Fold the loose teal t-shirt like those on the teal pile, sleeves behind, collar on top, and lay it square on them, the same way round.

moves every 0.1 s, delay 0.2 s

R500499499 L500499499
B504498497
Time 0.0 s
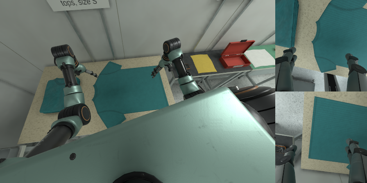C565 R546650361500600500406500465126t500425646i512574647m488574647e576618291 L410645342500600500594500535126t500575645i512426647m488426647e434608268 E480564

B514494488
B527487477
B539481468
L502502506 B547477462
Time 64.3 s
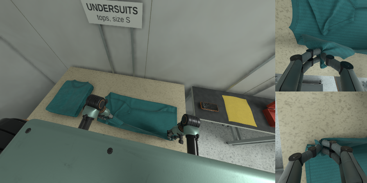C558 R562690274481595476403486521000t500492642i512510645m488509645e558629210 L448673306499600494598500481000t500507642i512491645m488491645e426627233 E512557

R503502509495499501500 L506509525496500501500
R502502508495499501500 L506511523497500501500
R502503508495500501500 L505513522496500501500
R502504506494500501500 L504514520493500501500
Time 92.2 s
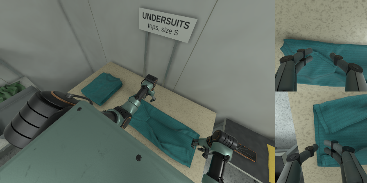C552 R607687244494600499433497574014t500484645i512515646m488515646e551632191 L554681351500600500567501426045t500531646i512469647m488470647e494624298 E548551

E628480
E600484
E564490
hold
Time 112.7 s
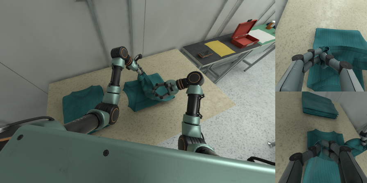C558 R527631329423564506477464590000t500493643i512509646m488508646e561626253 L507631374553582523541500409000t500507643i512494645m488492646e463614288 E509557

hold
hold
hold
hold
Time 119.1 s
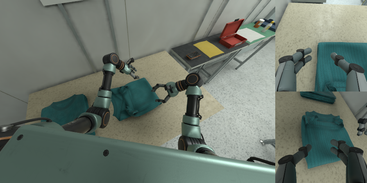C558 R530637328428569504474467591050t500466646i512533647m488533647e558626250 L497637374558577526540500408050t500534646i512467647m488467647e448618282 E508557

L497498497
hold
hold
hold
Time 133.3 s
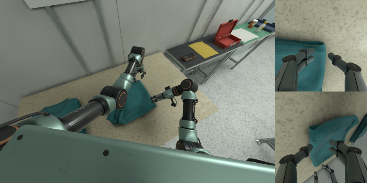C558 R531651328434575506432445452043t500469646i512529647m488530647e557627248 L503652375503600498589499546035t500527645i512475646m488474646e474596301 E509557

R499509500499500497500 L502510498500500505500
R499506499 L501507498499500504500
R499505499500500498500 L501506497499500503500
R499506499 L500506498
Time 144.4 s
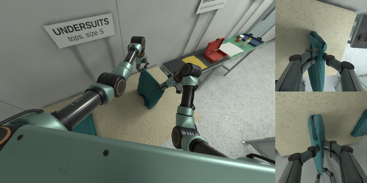C558 R543636346461590520422479441002t500491643i512510645m488511645e554620264 L513636390521597509581477554003t500509642i512489645m488489645e473584309 E509557

R510482513506496492500 L502482507503496495500
R510482514506496492500 L502482507503496495500
R510483514507496492500 L502483507503495495500
R510483514508495491500 L502484506504493495500
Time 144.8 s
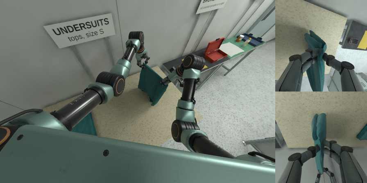C558 R547629353470592525424493435002t500491643i512510645m488511645e555617271 L514629395528595516575468558002t500509642i512489645m488489645e472583310 E509557

R510484514508494491500 L501484505504493495500
R510484515507494491500 L501485505504493495500
R511486515507494491500 L500486505504493495500i500519491
R511487515508494491500 L500488505504494495500
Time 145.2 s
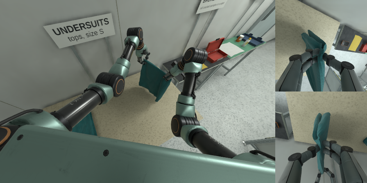C558 R552623359478592532429508430002t500491643i512510645m488511645e554613275 L515623398532592523568461562002t500509642i512489645m488489645e472585309 E509557

R511488515508494491500 L501488505504494495500
R510488515509494492500 L501488505505493496500
R510490515509494492500 L501489504505493496500t500477487
R509491514509494492500 L502491504505493496500
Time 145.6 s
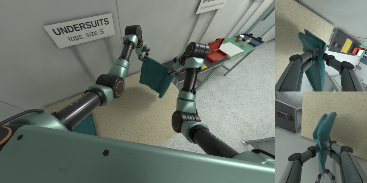C558 R557618367487590542439526425002t500491643i512510645m488510645e555611278 L516618401536587533557452566002t500509642i512490645m488489645e472587308 E509557

R509492514509494492500 L502492504505493496500
R509493514510495492500 L502493504504494496500i500519491m500520491
R509494515510495493500 L502495505505494496500
R508496515510495493500 L502495505505494496500
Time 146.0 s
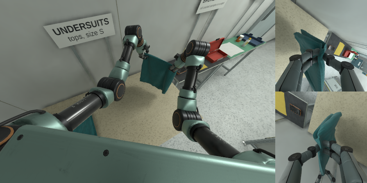C558 R561615374492586551448540425002t500491643i512510645m488510645e556611279 L517615404537583541549445568002t500509643i512490645m488489645e472590306 E509557

R508497513510496494500 L502497504505495497500
R507498511509496494500 L502497504505495497500
R506498510508497495500 L502498503504496497500
R505498509507497496500 L502498503504496498500
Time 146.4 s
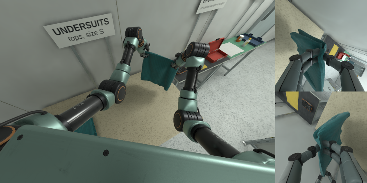C558 R565613381496577564459557429002t500491643i512510645m488510645e557612277 L518614407537578551540437567002t500509643i512490645m488490645e474592304 E509557

R503498507506498497500 L501498502503497498500
R503498505505498497500 L501498501502498498500
R502498503504498498500 L500498500502498499500
R501498501503499499500 L500499499
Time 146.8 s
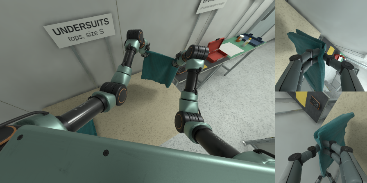C558 R566613385498572569464564432002t500491643i512510645m488510644e558612276 L519613408537575555535434566002t500509643i512490645m488490645e474593303 E509557

hold
Lm500519490
hold
R499499499
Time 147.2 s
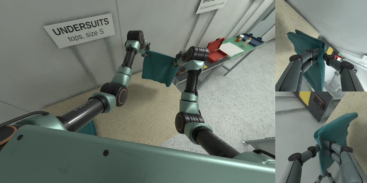C558 R567613386498570572466567434002t500491643i512510645m488510644e559613276 L519613409537574557534433566002t500509643i512490645m488490645e475593303 E509557

hold
hold
hold
hold
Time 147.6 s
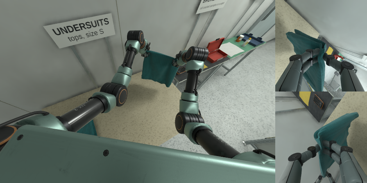C558 R567613386498570571466567434002t500491643i512510645m488510644e559613276 L519613409537574556534433566002t500509643i512490645m488490645e475593303 E509557

hold
B500500501
B498502506
B496504516
B493507527
R496497497500500499500 B491510537
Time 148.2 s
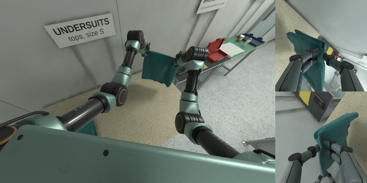C558 R567613386498570571466567434002t500491643i512510645m488510644e558613276 L519613409536574556534433566002t500509643i512490645m488490645e473593302 E508557

B488513545
B486514553
Li500519491 B484516562
B483517569
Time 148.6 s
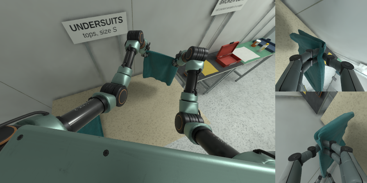C558 R567613386498570571466567434002t500491643i512510645m488510644e558613275 L519613409537574556534433566002t500509643i512490645m488490645e474593302 E509557

R500499498 B481519575
B479520578
L498498498 B478521581
R497497497 B479520580
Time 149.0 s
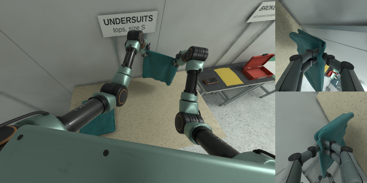C558 R567613386498570571466567434002t500491643i512510645m488510645e555613276 L519613409537574556534433566002t500509643i512490645m488490645e470593300 E509557

B479520582
Rm500481491 B479520580
B480520578
Rt500522487 B481519574
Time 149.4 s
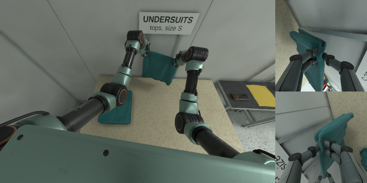C558 R567613386498570571466567434002t500491642i512510645m488510645e559613276 L519613409537574556534433566001t500509643i512491645m488490645e475593302 E509557

B482517568
B484515562
Li500519491 B486514556
B488512547
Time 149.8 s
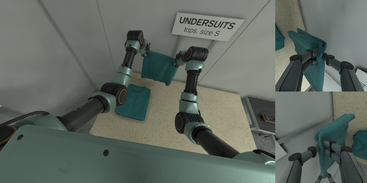C558 R567613386498570571466567434001t500492642i512510645m488510645e559613276 L519613409537574556534433566001t500509643i512491645m488490645e475593302 E509557

B490510538
B493508529
B496505519
hold
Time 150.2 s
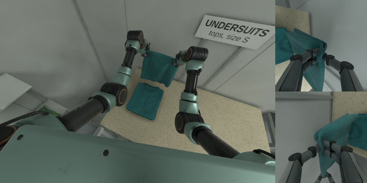C558 R567613386498570571466567434001t500492642i512510645m488510645e559613276 L519613409537574557534433566001t500509643i512491645m488490645e475593303 E509557

hold
hold
hold
hold
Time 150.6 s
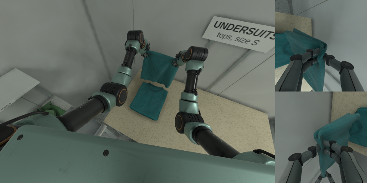C558 R567613386498570571466567434001t500492642i512510645m488510645e558613276 L519613409537574556534433566001t500509643i512491645m488490645e474593303 E509557

hold
hold
hold
hold
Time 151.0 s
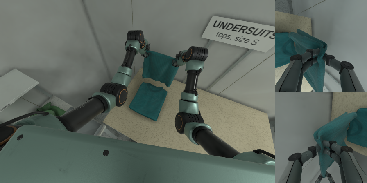C558 R567613386498570571466567434001t500492642i512510645m488510645e559613276 L519613409537574557534433566001t500509643i512491645m488490645e475593303 E509557

hold
hold
hold
hold
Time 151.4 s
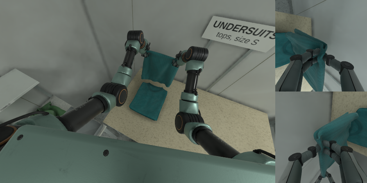C558 R567613386498570571466567434001t500492642i512510645m488510645e558613276 L519613409537574556534433566001t500509643i512491645m488490645e474593303 E509557

hold
hold
hold
hold
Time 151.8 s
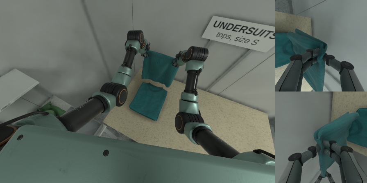C558 R567613386498570571466567434001t500492642i512510645m488510645e559613276 L519613409537574557534433566001t500509643i512491645m488490645e475593303 E509557

hold
hold
hold
hold
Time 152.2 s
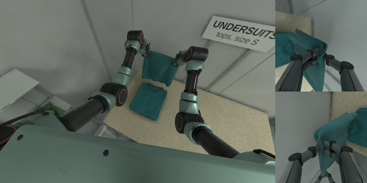C558 R567613386498570571466567434001t500492642i512510645m488510645e559613276 L519613409537574557534433566001t500509643i512491645m488490645e475593303 E509557

hold
hold
hold
hold
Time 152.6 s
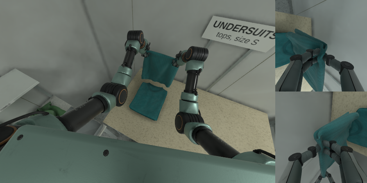C558 R567613386498570571466567434001t500492642i512510645m488510645e559613276 L519613409537574557534433566001t500509643i512491645m488490645e475593303 E509557

hold
hold
hold
hold
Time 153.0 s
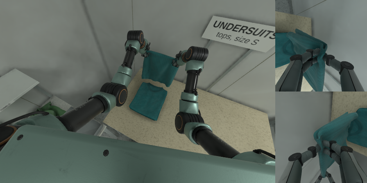C558 R567613386498570571466567434001t500492642i512510645m488510645e559613276 L519613409537574557534433566001t500509643i512491645m488490645e475593303 E509557

R500499499 L500499499
R501499500 L501498500
R502498502 L501498502501500499500
R503498503 L502498503
R503498505500500499500 L503499504501500500500
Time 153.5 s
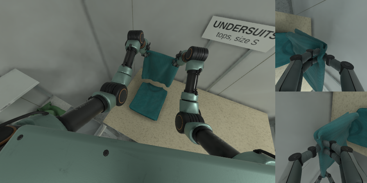C558 R568613387498570571466567434001t500492642i512510645m488510645e559612277 L520613410537573557534432565001t500509643i512491645m488490645e475593303 E509557

R504497506 L504497506502500500500
R505498507 L504498507502500499500
R506499507501500499500 L505499508502500498500
R506500509 L506500509503501499500
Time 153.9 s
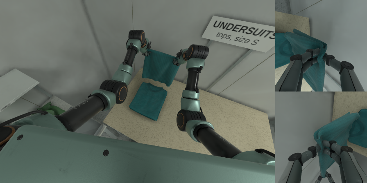C558 R570613390499570571467567434001t500492642i512510645m488510645e561611279 L522613413537572558533431564001t500509643i512491645m488490645e475590305 E509557

R506502510500500499500 L506502509503501499500
R506505510500500499500 L506505510504500498500
R506508511 L505508510505499498500
R505513510500500499500 L504513509505498498500
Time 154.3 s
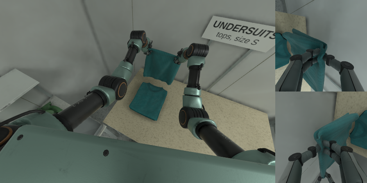C558 R572614395500570572467568434001t500492642i512510645m488510645e563608281 L525615418539569561533428561001t500509643i512491645m488490645e474586307 E509557

R504515507 L503515507505498499500
R502516502 L501517502m500519491
R500517498499500500500 L499517497500500500500
R497516493498500501500 L496516492497500500500
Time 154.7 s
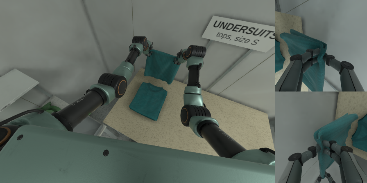C558 R574622398500570571468567434001t500492642i512510645m488510645e564608282 L526622422539565566530424557001t500509643i512491645m488490645e474584308 E509557

R495516490498500501500 L494516489496500501500
R493516487498500501500 L493515486496500501500
R493515486 L492514485496500501500
R493514485498500501500 L492513485496501500500
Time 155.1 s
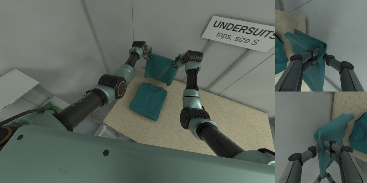C558 R573629395499572569467565432001t500492642i512510645m488510645e564610279 L525629418538568562531427561001t500509643i512491645m488490645e474587307 E509557

R493513485 L492513485496501500500
R493512486498499501500 L492512486496501500500
R493512486498499501500 L492512485496501500500
R493511486499500501500 L493511485497501500500
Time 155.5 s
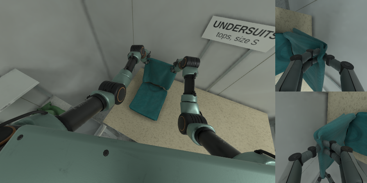C558 R570636389498574567466562429001t500492642i512510645m488511645e562615274 L522636412539573557533431565001t500509643i512491645m488490645e473594303 E509557

R493512485499500501500 L493511485497501500500
R493511485498499502500 L492511485496501500500
R493510485498499502500 L492511485496501500500
R493511485498500501500 L493510485497501500500
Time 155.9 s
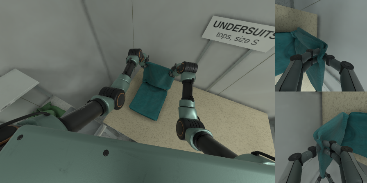C558 R567641384496575566465560428001t500492642i512510645m488511645e560618269 L519641407539575553534435568001t500508643i512491645m488490645e471599300 E509557

R493511485498500501500t500522487 L493511485497502499500t500477486
R493511485498500502500 L492511484497502499500
R493511485 L492511485497501499500
R493510485499499501500i500481491 L492510486497501499500
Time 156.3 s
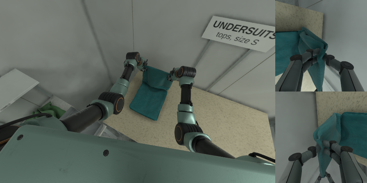C558 R564647377494577563464557426001t500492642i512510645m488511645e558621264 L516647400541577548535438570001t500508643i512491645m488490645e470604296 E509557

R493510485498499501500 L492510486497502499500
R494509488498500502500 L493509487497502499500
R495509489 L494508488497501499500
R495507490499500501500 L495507490
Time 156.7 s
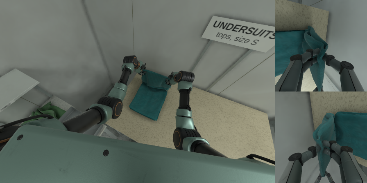C558 R562651373492579561463555425001t500492642i512510645m488511645e556623259 L514651396543579544535440572001t500508643i512491645m488490645e468608293 E509557

R496506490 L496506491498501499500
R496505491499500501500 L496505492
R496505492 L496504492499501500500
R497503494 L496503493499501500500m500520490
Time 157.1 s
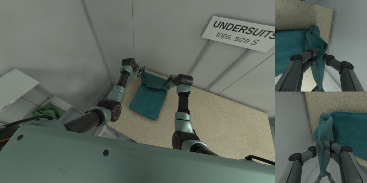C558 R560655369491579560462553424001t500492642i512510645m488511645e555624256 L512655392545579541536442573001t500508643i512491645m488490645e466611290 E509557

R498501495 L497502495
R499501496500500501500 L498502496499500500500
R499501496 L499501497
hold
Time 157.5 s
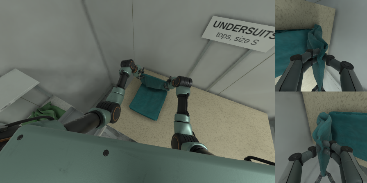C558 R559656367490579560462553424001t500492642i512510645m488511645e554625254 L511656390545580540536443574001t500508643i512491645m488490645e466612289 E509557

L499499498
hold
R499499499
hold
hold
